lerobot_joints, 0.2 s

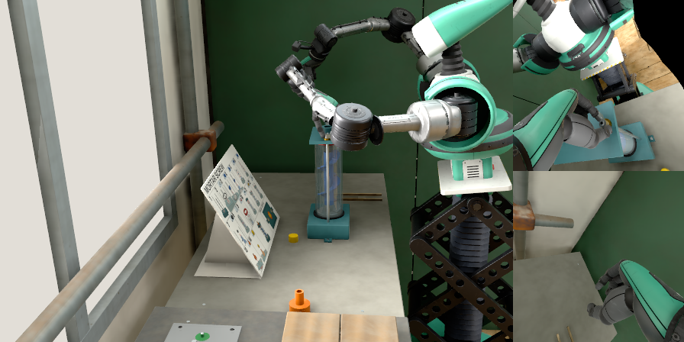R joints 148 38 -122 103 91 -92 100, 520 -202 401, 1 0 -100, 68 -73 0, 16, tips 15 25 125, 15 69 125, 6 44 74, -10 40 66, -21 39 59. L joints 96 34 -70 90 129 -114 -89, 402 102 339, 0 0 -100, 94 35 0, 5, tips 24 -34 124, 15 -62 126, 7 -45 64, -10 -42 57, -22 -41 51. Torso joints 242. Base. Camera 165 1783 795, 25 -91 -32, -97 -25 -5
{"right_j1.pos": 148.1, "right_j2.pos": 37.7, "right_j3.pos": -122.3, "right_j4.pos": 102.6, "right_j5.pos": 91.1, "right_j6.pos": -91.7, "right_j7.pos": 100.0, "right_grip.pos": 17, "right_thumb_x.pos": 15.3, "right_thumb_y.pos": 25.1, "right_thumb_z.pos": 124.6, "right_index_x.pos": 15.2, "right_index_y.pos": 68.6, "right_index_z.pos": 125.5, "right_middle_x.pos": 6.4, "right_middle_y.pos": 43.6, "right_middle_z.pos": 74.2, "right_ring_x.pos": -10.0, "right_ring_y.pos": 40.2, "right_ring_z.pos": 66.0, "right_little_x.pos": -21.0, "right_little_y.pos": 39.5, "right_little_z.pos": 59.5, "left_j1.pos": 95.8, "left_j2.pos": 34.2, "left_j3.pos": -69.6, "left_j4.pos": 89.7, "left_j5.pos": 128.6, "left_j6.pos": -114.2, "left_j7.pos": -89.2, "left_grip.pos": 5, "left_thumb_x.pos": 24.3, "left_thumb_y.pos": -33.8, "left_thumb_z.pos": 124.4, "left_index_x.pos": 15.2, "left_index_y.pos": -61.9, "left_index_z.pos": 125.7, "left_middle_x.pos": 6.6, "left_middle_y.pos": -44.9, "left_middle_z.pos": 63.9, "left_ring_x.pos": -9.7, "left_ring_y.pos": -42.3, "left_ring_z.pos": 56.6, "left_little_x.pos": -21.8, "left_little_y.pos": -41.4, "left_little_z.pos": 51.3, "t1.pos": 242.3, "forward.pos": 0.0, "left.pos": 0.0, "turn_left.pos": 0.0}

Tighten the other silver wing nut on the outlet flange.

{"right_j1.pos": 148.2, "right_j2.pos": 37.6, "right_j3.pos": -122.2, "right_j4.pos": 102.5, "right_j5.pos": 91.2, "right_j6.pos": -91.9, "right_j7.pos": 100.0, "right_grip.pos": 17, "right_thumb_x.pos": 15.6, "right_thumb_y.pos": 24.9, "right_thumb_z.pos": 124.5, "right_index_x.pos": 15.1, "right_index_y.pos": 68.3, "right_index_z.pos": 125.5, "right_middle_x.pos": 6.4, "right_middle_y.pos": 43.7, "right_middle_z.pos": 74.4, "right_ring_x.pos": -10.1, "right_ring_y.pos": 40.2, "right_ring_z.pos": 65.5, "right_little_x.pos": -20.7, "right_little_y.pos": 39.5, "right_little_z.pos": 59.7, "left_j1.pos": 98.2, "left_j2.pos": 33.7, "left_j3.pos": -72.6, "left_j4.pos": 89.0, "left_j5.pos": 129.8, "left_j6.pos": -115.5, "left_j7.pos": -93.4, "left_grip.pos": 0, "left_thumb_x.pos": 15.8, "left_thumb_y.pos": -36.5, "left_thumb_z.pos": 123.4, "left_index_x.pos": 16.3, "left_index_y.pos": -57.2, "left_index_z.pos": 124.6, "left_middle_x.pos": 6.6, "left_middle_y.pos": -43.9, "left_middle_z.pos": 67.5, "left_ring_x.pos": -9.7, "left_ring_y.pos": -41.8, "left_ring_z.pos": 59.1, "left_little_x.pos": -21.2, "left_little_y.pos": -40.5, "left_little_z.pos": 53.8, "t1.pos": 241.5, "forward.pos": 0.1, "left.pos": 0.1, "turn_left.pos": 0.0}
